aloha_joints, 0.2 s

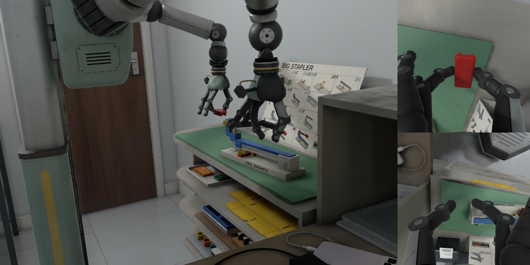R joints 119 51 -128 127 -68 5 46, 423 -263 945, 0 0 -100, -42 91 -1, 25, tips 0 -22 145, 23 103 129, 0 21 147, -23 102 129. L joints 102 57 -124 89 -68 9 -45, 520 427 871, -4 -1 -100, 97 25 -4, 26, tips 0 23 144, 23 -81 144, 0 -20 146, -23 -79 144. Torso joints 750. Base. Camera 30 -1125 1203, 24 94 -25, 96 -26 -6
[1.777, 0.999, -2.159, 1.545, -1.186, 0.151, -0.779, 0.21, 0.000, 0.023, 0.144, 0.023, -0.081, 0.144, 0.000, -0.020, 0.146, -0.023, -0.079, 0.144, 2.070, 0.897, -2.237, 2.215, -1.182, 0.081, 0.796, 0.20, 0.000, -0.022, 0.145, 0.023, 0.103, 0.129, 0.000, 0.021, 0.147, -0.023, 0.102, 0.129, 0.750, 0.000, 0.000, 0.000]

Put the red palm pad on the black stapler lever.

[1.915, 1.043, -2.164, 1.697, -1.285, 0.175, -0.685, 0.09, 0.000, 0.009, 0.139, 0.023, -0.080, 0.145, 0.000, 0.000, 0.137, -0.023, -0.078, 0.145, 2.072, 0.897, -2.237, 2.216, -1.183, 0.083, 0.797, 0.20, 0.000, -0.022, 0.145, 0.023, 0.102, 0.129, 0.000, 0.020, 0.147, -0.023, 0.102, 0.129, 0.749, 0.000, 0.000, 0.000]
